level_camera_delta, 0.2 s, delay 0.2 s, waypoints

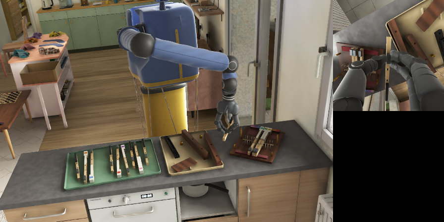R 237 959 1614, -6 100 2, -92 -7 38, 4, tips 0 -14 176, 15 13 178, -15 13 178. Base. Camera 1131, -4 45 89, 100 8 0

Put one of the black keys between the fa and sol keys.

R615503507500511500496t500527485i500479490m500479490 B500500500
